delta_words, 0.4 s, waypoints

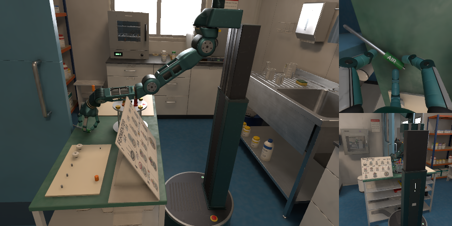R -439 627 1075, -19 98 0, 86 17 -48, 54, tips 0 -55 153, 22 13 153, -22 13 153. Base. Camera 655, 2 43 90, 100 -5 0

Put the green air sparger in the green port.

R left 1 down 6 near 1 tipaway 2 cw 2t500500500i500500500m500500500
